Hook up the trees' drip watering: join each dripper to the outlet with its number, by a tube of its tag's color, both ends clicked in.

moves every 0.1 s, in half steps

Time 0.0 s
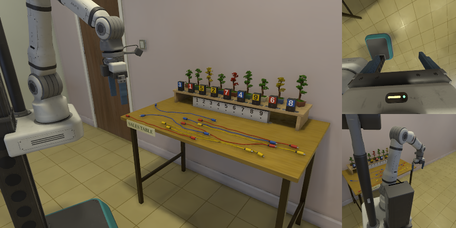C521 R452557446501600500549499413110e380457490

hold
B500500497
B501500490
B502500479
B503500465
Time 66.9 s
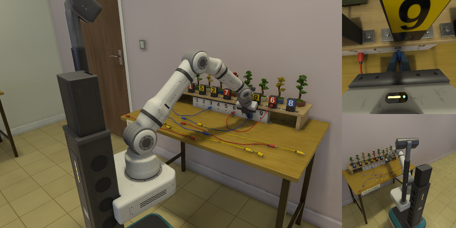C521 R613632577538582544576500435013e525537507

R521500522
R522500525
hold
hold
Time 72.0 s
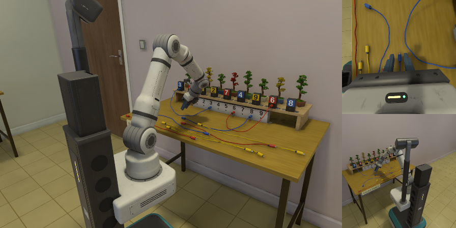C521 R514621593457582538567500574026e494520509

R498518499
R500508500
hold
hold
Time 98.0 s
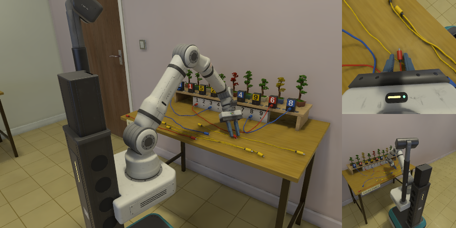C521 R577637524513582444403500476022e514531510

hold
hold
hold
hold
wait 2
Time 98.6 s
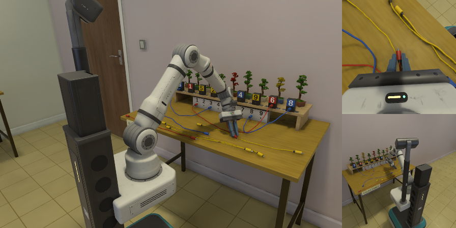C521 R577637524513582444403500476013e514531510

R498488499
R497474501500498500500
R492450512500490500500
R486438527500480500500
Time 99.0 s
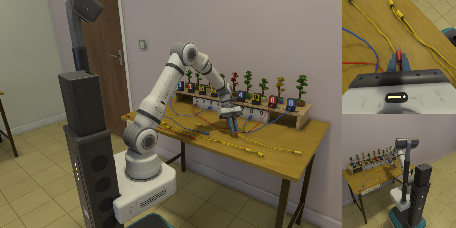C521 R577631525516582445404500472013e512528508

R476446548500472500500
R467466564500466500500
R462482575498460499500
R459484576498460499500
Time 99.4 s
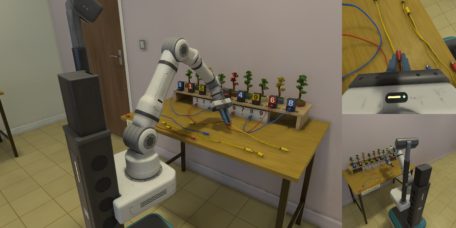C521 R570624538529582450414500449013e503524509

R459484576500460500500
R462484575502460501500
R460484574502460501500
R461484577500460500500
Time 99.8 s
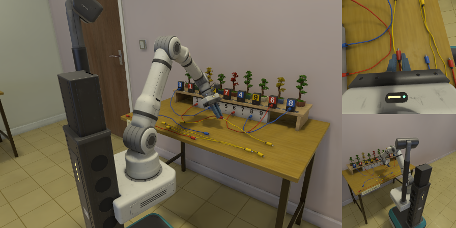C521 R562621553542582460431500428013e495522512

R461486577500460500500
R461484577500460500500
R460482574500460500500
R459484576500460500500
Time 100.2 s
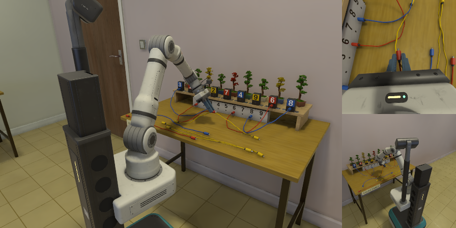C521 R553618569552581473454500411013e488521514

R459484576500460500500
R461484577500460500500
R461484577500462500500
R461486577502462501500
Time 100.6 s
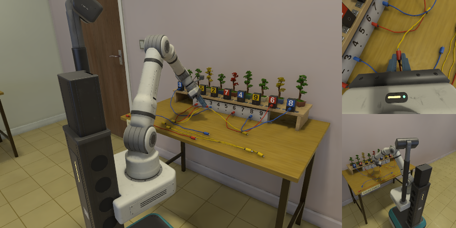C521 R545615584557581488479500402013e483520516

R459486576502460501500
R459484576500460500500
R459484576500460500500
R461484577500460500500
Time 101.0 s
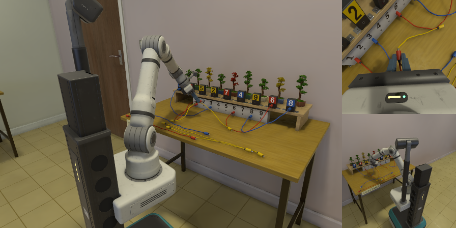C521 R537612599558581504507500400013e479521518

R461484577502460501500
R461484577500460500500
R459486576500460500500
R459484576500460500500
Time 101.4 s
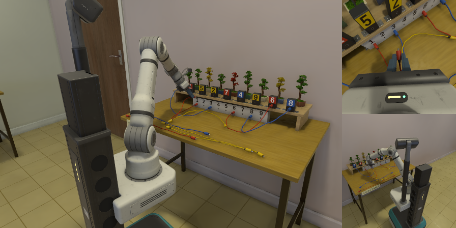C521 R529609615555581520534500406013e477522520

R461486577502460501500
R463488578502460501500
R468494580500460500500
R474498581500460500500
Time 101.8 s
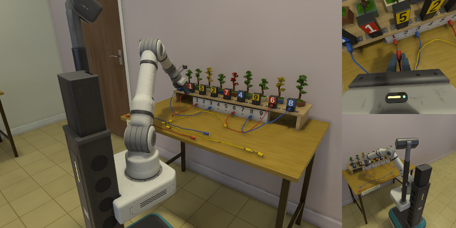C521 R522607631548581534559499419013e476525525

R483508580500462500500
R494514572502466501500
R501516555502476501500
R505514537502484501500
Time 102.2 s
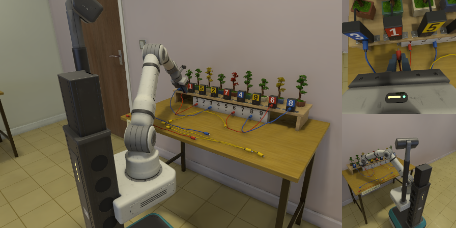C521 R520609644539581543574500433013e478530532

R503506517
hold
hold
hold
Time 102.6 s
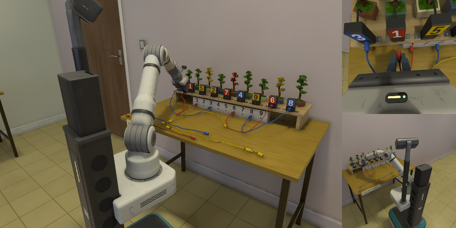C521 R521610645538581545575500434013e479532533

R500500500
hold
R506500507
R513500515
R519500522
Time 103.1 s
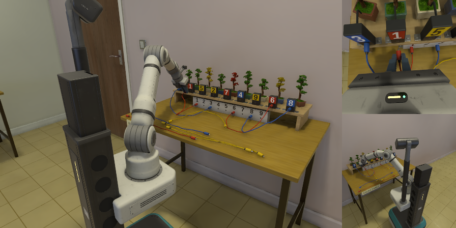C521 R522610646538581544575500434013e479533534

R520500524
R519500522501502498500
R516500518
R511498514501500498500
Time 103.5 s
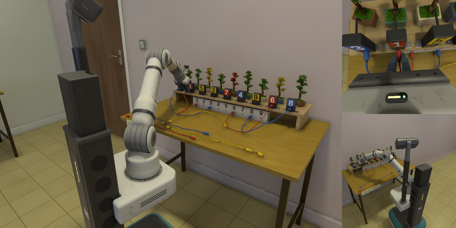C521 R525610650539581544575500434013e481537538

R511498514
R515498516
R516500518505500498500
R519500522506500496500
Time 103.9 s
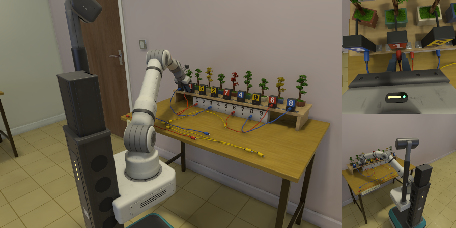C521 R526610651538582543575500434013e482538539

R521500522
R522500523
hold
hold
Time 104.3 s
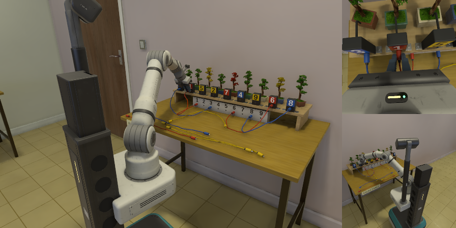C521 R526610652539582543575499433013e482539540

R510500511
R506500507
R501500503503500497500
R498500499503500499500
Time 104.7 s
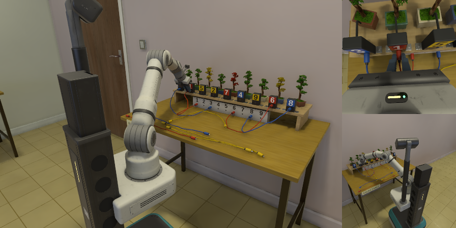C521 R526610652539581544575500434013e482538539

hold
hold
R498500499500500500513
hold
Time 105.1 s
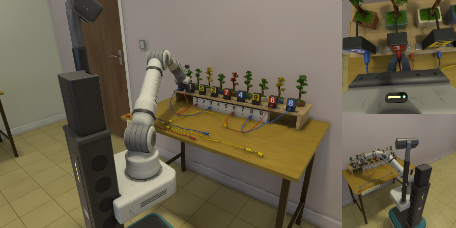C521 R526610652539581544575500434013e482538538

hold
hold
hold
hold
R499498497
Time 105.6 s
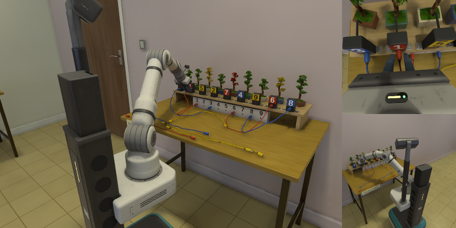C521 R526610652539581544575500434026e482538538

R494488493500502500500
R491476487500504500500
R486454478500510500500
R486442467500518500500
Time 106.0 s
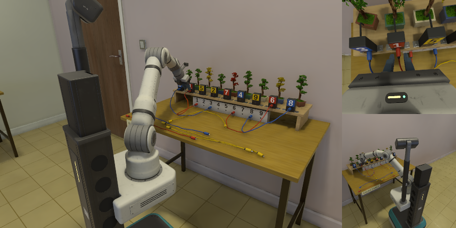C521 R524604648541581543572500430026e480535536

R499448458501528498500
R515466452501536498500
R528482447501540498500
R532490444501540498500
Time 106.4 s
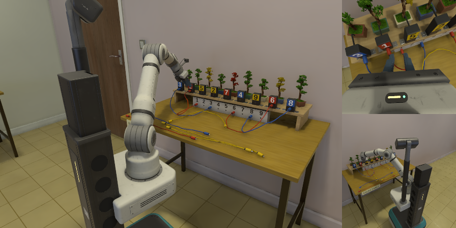C521 R527598639551580532553500415026e478530532

R534496441501540498500
R534498441501540498500
R532500440499540497500
R532498440499540497500
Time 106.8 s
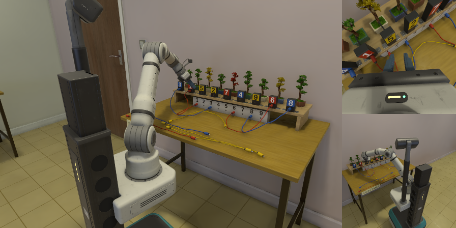C521 R534597627559579517528500404026e478528529

R532498440499542497500
R534500441501542498500
R534500441501540498500
R534500441500540500500
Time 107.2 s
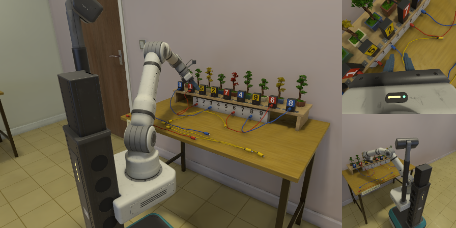C521 R541597615562579500500500400026e480528528

R532498440498540499500
R531500442499540497500
R532500440499540497500
R532498440499540497500
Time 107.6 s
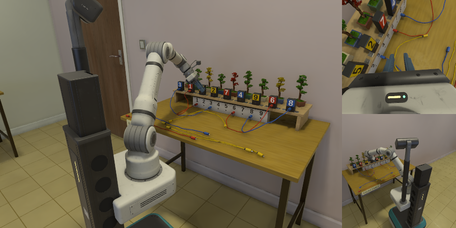C521 R547597603560578482472500404026e483528527

R534498441498540499500
R534500441498540499500
R532500440499540497500
R531500442499540497500
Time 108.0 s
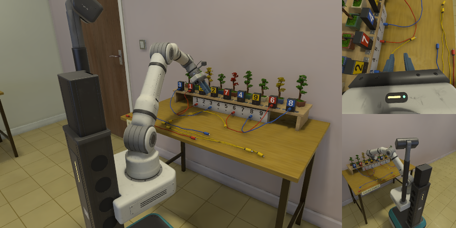C521 R554597591554577466446500416026e488529527

R531500442499542497500
R531504442498542499500
R530508443498540499500
R528512447498540499500
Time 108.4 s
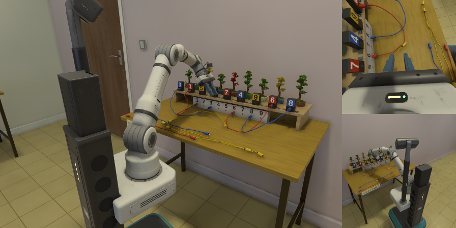C521 R560598579542577452425500434026e493531527

R528518449498540499500
R527524451498540499500
R525528454498540499500
R523536458498540499500
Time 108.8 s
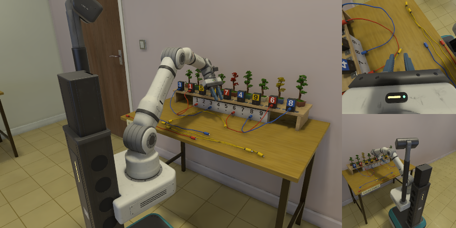C521 R565603570527576441409500458026e501535528

R520544461498540499500
R519548463498540499500
R518554466498540499500
R517556466498538499500
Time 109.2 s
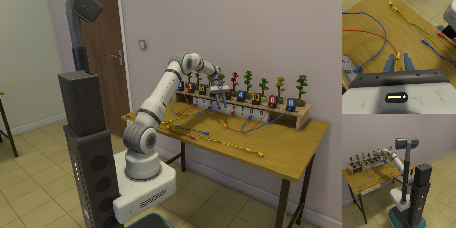C521 R569614562510575435401500485026e509542529

R515554472498536499500
R511550476498532499500
R509540484500524500500
R504526491500516500500
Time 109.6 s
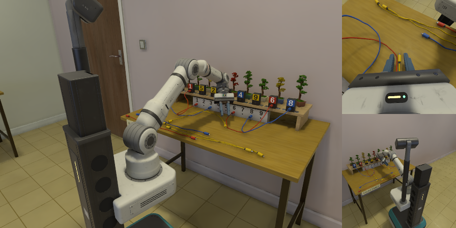C521 R572623558497575433400500505026e517548530

R502512496
R500504500
hold
hold
R499508497500502500500
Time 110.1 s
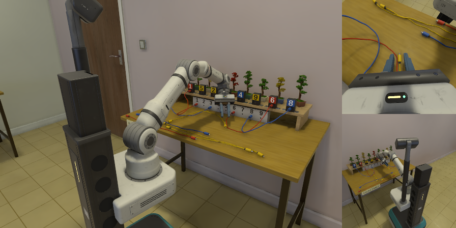C521 R572624558495574433400500507026e518550530

R499518493500504500500
R499536487500506500500
R499548487500508500500
R499548488
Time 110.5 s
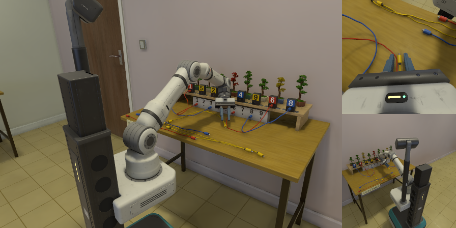C521 R572630556493574433401500511026e519551530

R498538495
R491520500
R482510505
R478504510
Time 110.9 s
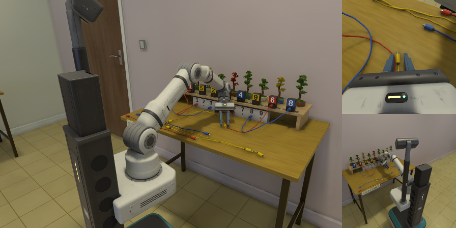C521 R570636556492574434401500512026e520553531

R480504511
R488508512
R497510512
hold
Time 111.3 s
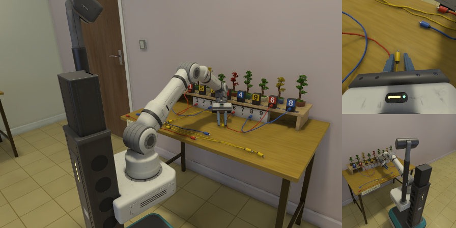C521 R567637558492574434401500512026e518553532

hold
hold
hold
R500500500
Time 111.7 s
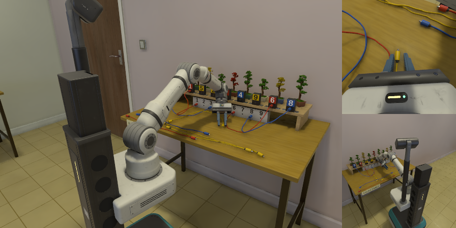C521 R567638558492574434401500512026e519554533

R500500500500500500474
hold
hold
hold
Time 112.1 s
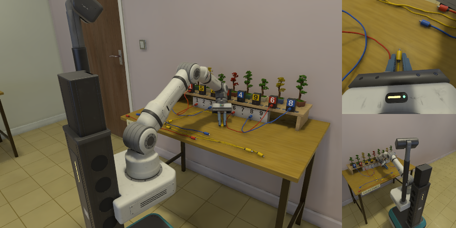C521 R567638558492574434401500512014e519554533

hold
hold
hold
hold
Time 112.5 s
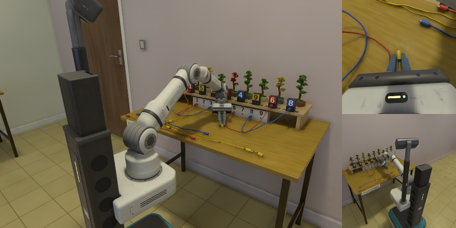C521 R567638558492574434401500512013e519554533

R500486500500498500500
R500470500500494500500
R503446499501486498500
R507432499500478500500
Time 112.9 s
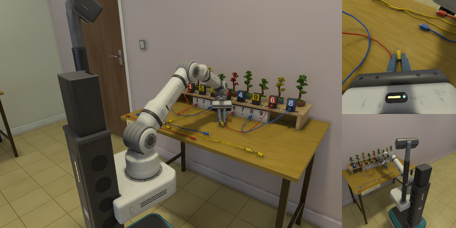C521 R568632558495574433400500507013e517551531

R513428499500468500500
R518438499498462499500
R521448498498460499500
R521452496500460500500
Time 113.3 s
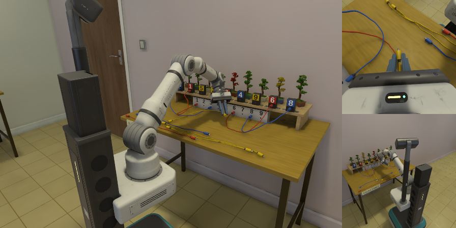C521 R571620558512574434401500483013e511542528

R523454497500460500500
R522454499500458500500
R522454501500458500500
R522456499500460500500
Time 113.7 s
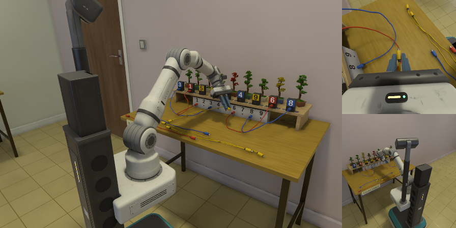C521 R576611558530574440410500456013e506534523

R523458497500460500500
R525462498500460500500
R528464497500460500500
R531468499500460500500
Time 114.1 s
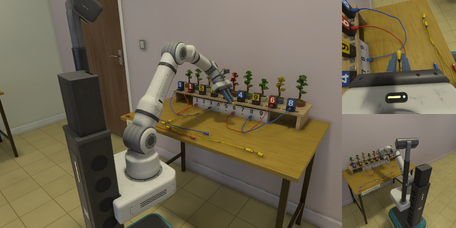C521 R581603558545574450426500433013e501527517

R534472498500460500500
R536476499500460500500
R538482498500460500500
R543490497500458500500
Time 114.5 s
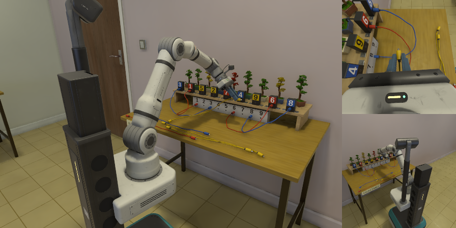C521 R588598557557574465448500415013e499522510

R545498498500458500500
R546504496501460498500
R543512497501460498500
R538518498500460500500
